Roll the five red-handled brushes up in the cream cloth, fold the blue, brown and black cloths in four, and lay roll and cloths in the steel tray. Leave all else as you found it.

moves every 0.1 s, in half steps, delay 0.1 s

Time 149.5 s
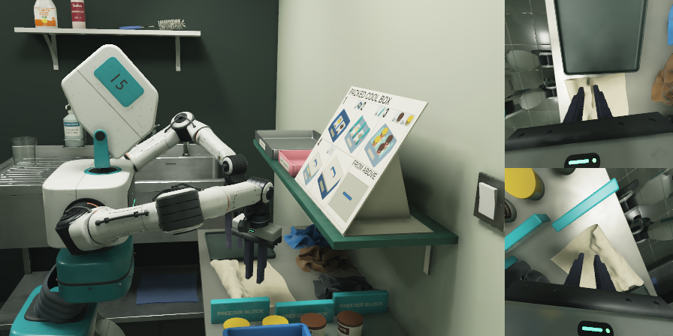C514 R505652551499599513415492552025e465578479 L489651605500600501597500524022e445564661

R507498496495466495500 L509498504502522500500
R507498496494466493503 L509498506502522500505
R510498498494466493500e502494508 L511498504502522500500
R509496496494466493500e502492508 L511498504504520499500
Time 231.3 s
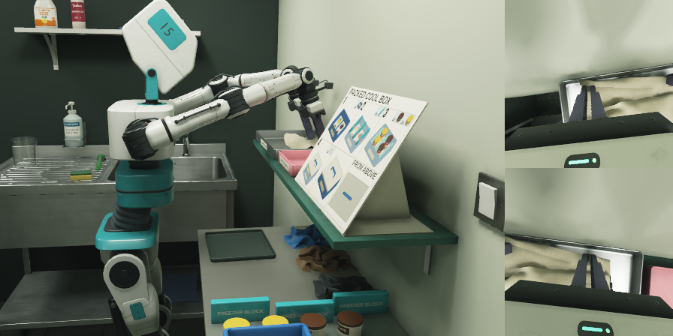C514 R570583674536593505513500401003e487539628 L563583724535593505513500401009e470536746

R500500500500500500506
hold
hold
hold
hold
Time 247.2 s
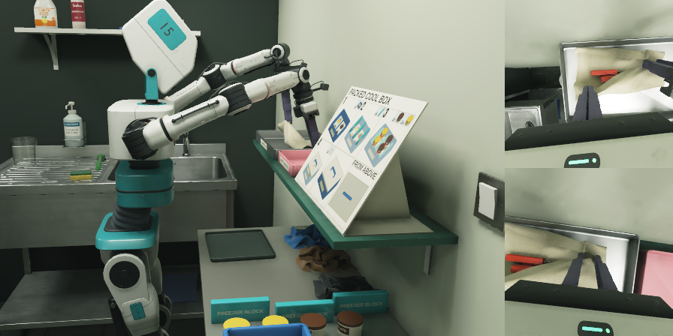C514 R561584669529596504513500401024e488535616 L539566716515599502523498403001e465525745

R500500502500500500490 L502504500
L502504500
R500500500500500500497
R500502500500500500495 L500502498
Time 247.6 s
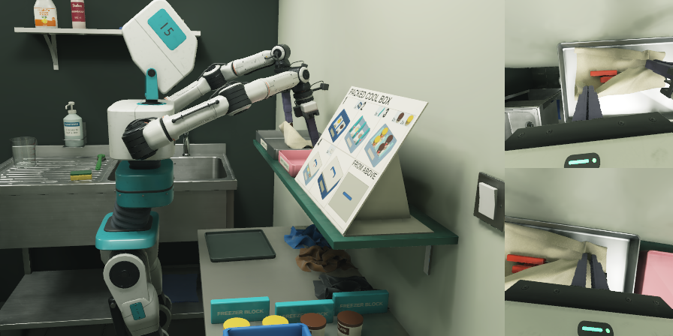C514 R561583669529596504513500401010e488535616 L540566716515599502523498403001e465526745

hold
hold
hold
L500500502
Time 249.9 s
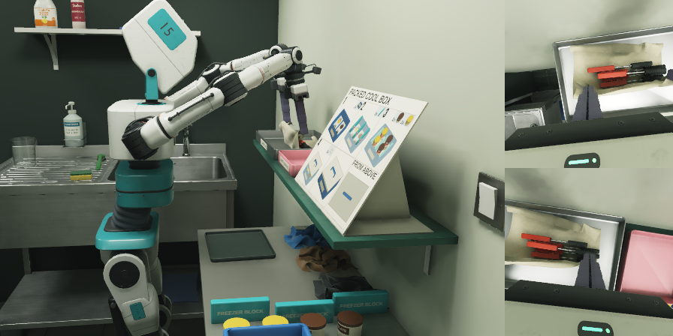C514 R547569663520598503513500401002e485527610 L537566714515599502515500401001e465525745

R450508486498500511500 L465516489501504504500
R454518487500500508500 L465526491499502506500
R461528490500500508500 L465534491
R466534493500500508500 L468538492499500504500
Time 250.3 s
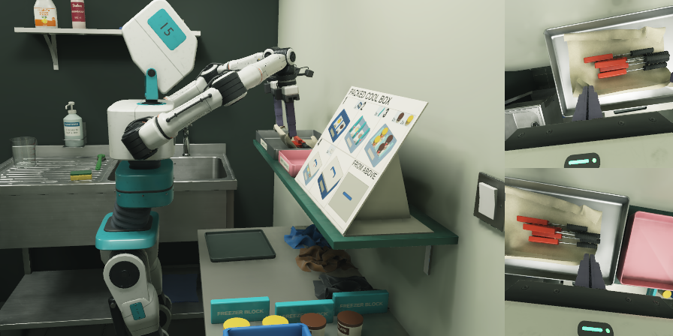C514 R537571660514599502513500401002e485526602 L529570712512599502513500401001e463525751

R473536496499500506500e500504480 L474540495499500504500
R479534496499500504500 L481538498499500504500
R485528499 L485530499
R489522498498500502500 L490522500501500504500
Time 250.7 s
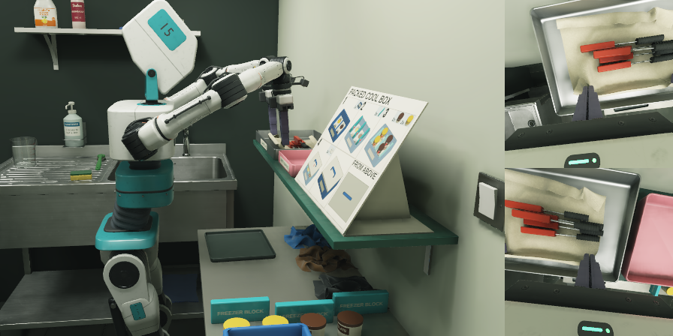C514 R531579659510600501513500401002e485527597 L524579710510600501513500401001e462528756

L494512499e498498502
hold
L500500500
R500502500
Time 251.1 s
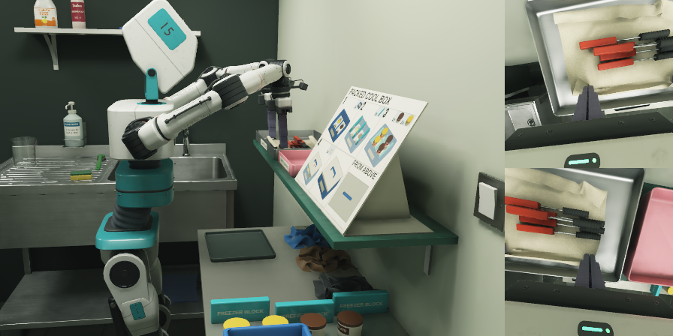C514 R530581659509600501513500401002e486527595 L523581710509600501513500401001e461528757

hold
hold
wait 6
R500500500502500498500 L502500500500500500510
R502500502503500495500 L502500500500500500515
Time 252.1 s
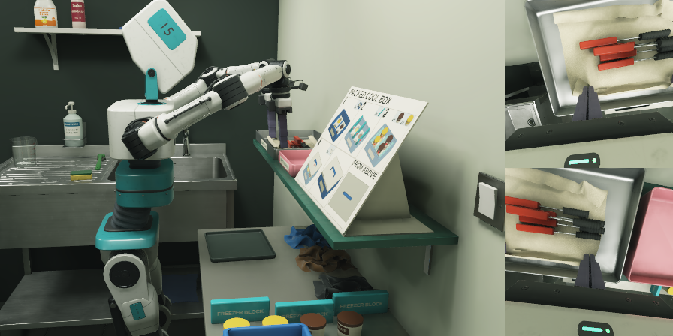C514 R530581659509600501513500401002e486528595 L523581710508600501513500401001e462529757

R504498501505500495500 L504502501
R504500499505500495500 L504502501500500500515
R504500499505498495500 L506502501
R502500500503498493500 L506498501500498500503
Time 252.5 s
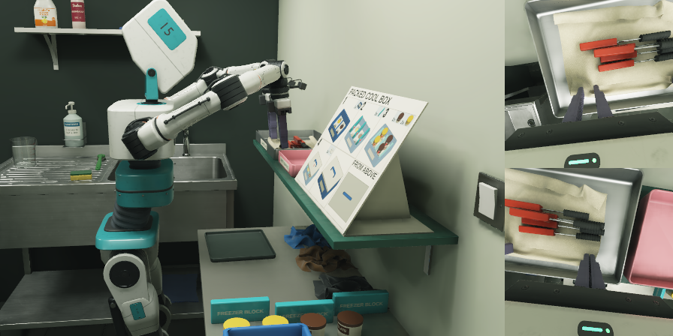C514 R531581659513599504513503401002e485528593 L524581711508600501513500401024e462529757

R502500500504500491500 L506482501498492498500
R500500500506500491500 L506464501498486498503
R500498500506500491500 L508454498498482500500
R500500500506500491500 L511454496498480500500
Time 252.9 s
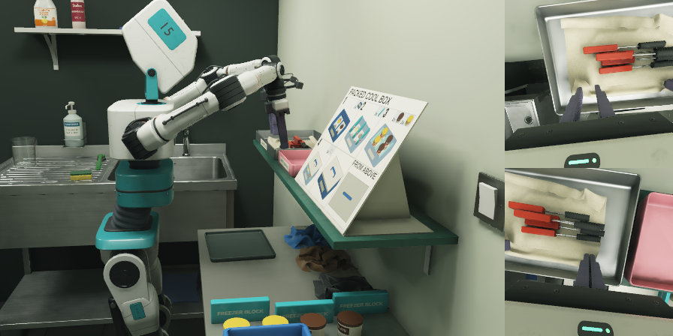C514 R531581659519598508514505401002e484528588 L526576711509600501520499402030e462528755

R500500500505498493500 L512468498498476498500
R500500500503498495500 L512482498498470498503
R500500500501500496500 L514490497498466498500
R500500500501500496500 L515492495498466498500
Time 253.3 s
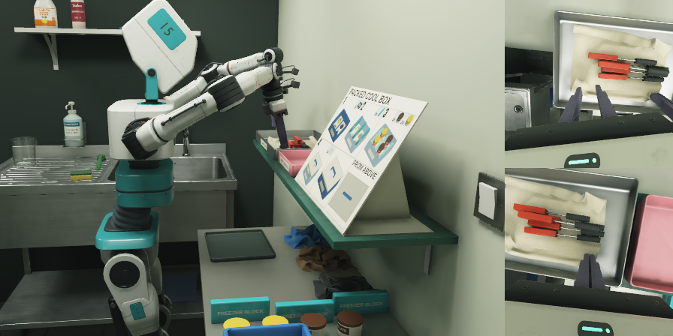C514 R531581659524596511515508401002e483528585 L528570710509600501540497408033e463525751

R500500500503500495500 L515492495498466498500
L516492497495466497504
R500500500502498498500 L518492496495466497500
R500500500501498496500 L518494496496466499500
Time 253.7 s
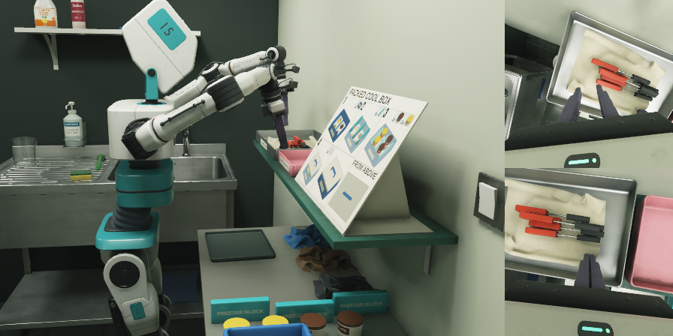C514 R531581659527595513516509402002e483528582 L532568709510599500564493424037e464524746

R500500500503500495500 L517496492498466498500
R500500500503500495500 L517494492498466498504
R500500500 L517494494495468497500
R500500500502500498500 L517496494495466497500
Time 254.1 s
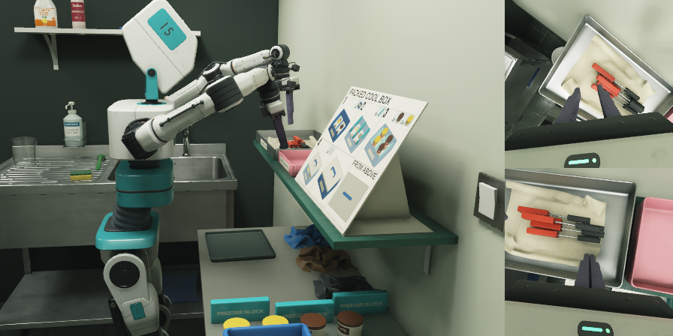C514 R531581659530594514516510402002e482528581 L536567708511599500582491443041e466524741

R500500500503500495500 L517498494498466498500
L517496492498466498503
R500500500501498496500 L515496493496466499500
R500500502501498496500 L514498497496468499500
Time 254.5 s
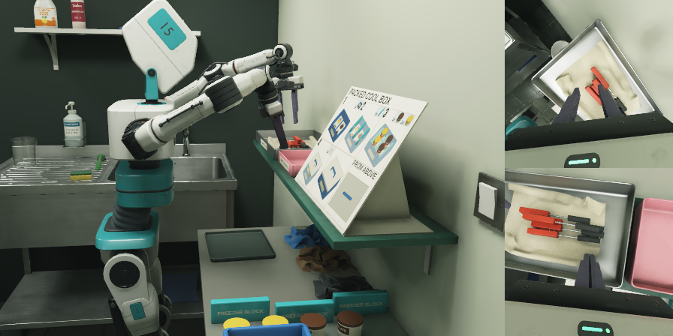C514 R531581659533593516517511402002e482528579 L539566706512599501592489463044e467524737

R500500500503500495500 L512498498498468498500
L511498496497466496504
R500500500504500497500 L509498496495466497500e499494486
R500500502503498495500 L508498498496466499500
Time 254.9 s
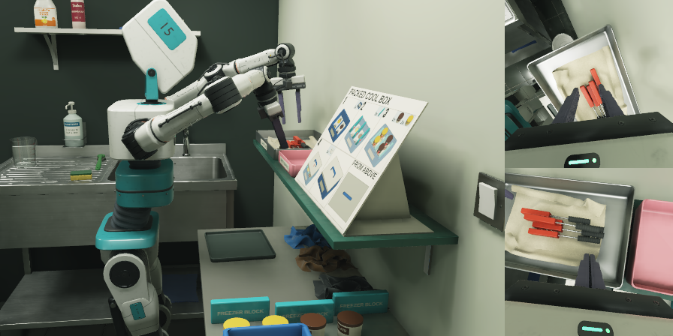C514 R532581659535592517517512402002e481528578 L541565706513599501598487488048e468525733

L506498499498466498500
R500498498501500496500 L504500497498470498500
L502500500498482498500
hold
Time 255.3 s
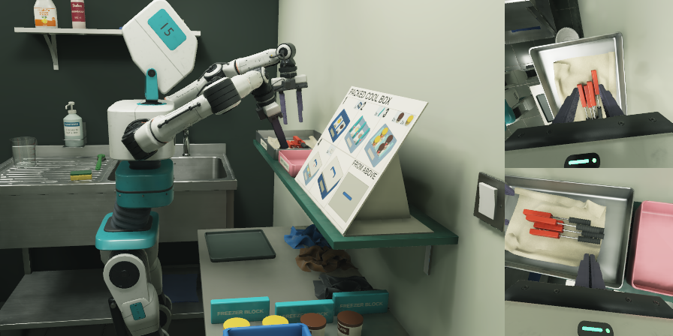C514 R531581659538590519518513403002e480529576 L543565705514599502598486512048e468524730

hold
L500500500500500500500
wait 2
L501506496491500504513
L504514489479502508524
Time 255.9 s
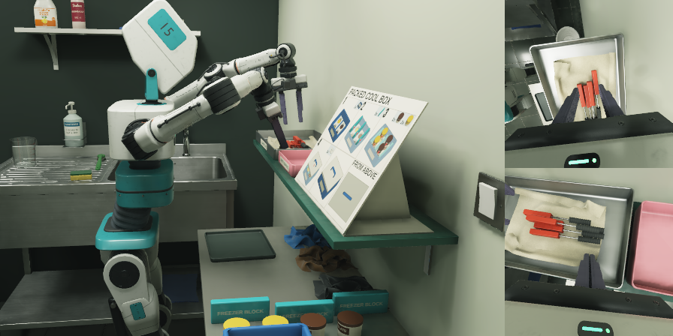C514 R531581659538590519518513402002e480529576 L542565705514599502598486513048e468524730

L507520486475502509500
L507524484475502509536
L505526483475502509500
L503530483477502509500
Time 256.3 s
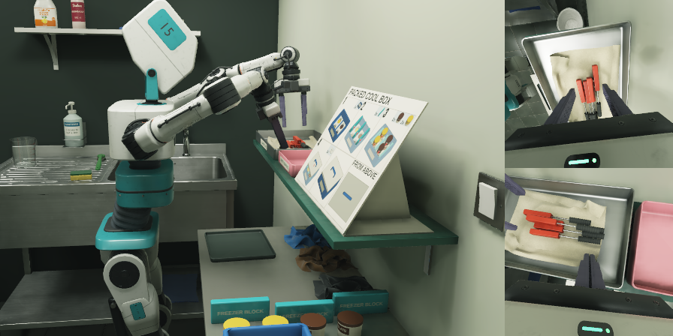C514 R531581659538590519518513402002e481529576 L544570702507598483599496513084e472531731

L503542487480500504500
L503552487486500501500
L502550489487500499500
L502540491489500498500
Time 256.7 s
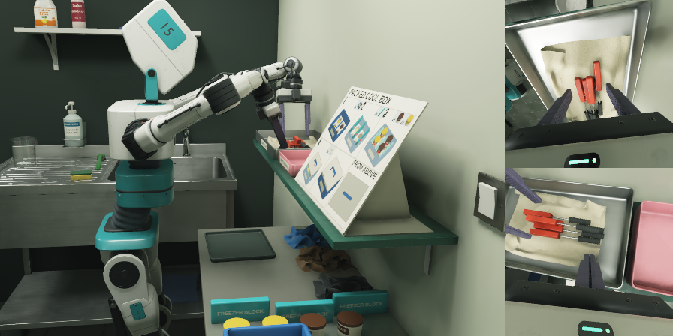C514 R531581659538590519518513402002e480529576 L544578699504596471599500513084e472535737

L499522496494500499500
hold
L500500500
L500500500500500500492
